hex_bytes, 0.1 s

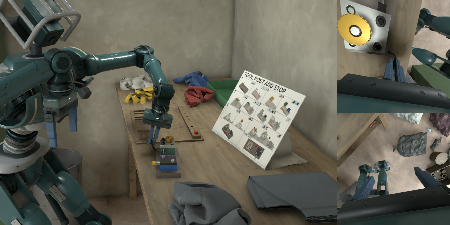R -290 460 1147, 0 100 0, -25 0 -97, 110. L -64 674 1618, -24 97 -1, -97 -24 -2, 7. Base. Camera 1519, 0 32 95, 100 0 0

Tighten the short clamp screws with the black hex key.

8008008008008008000007FC7DF7EE8AF7F57FCF00800800800
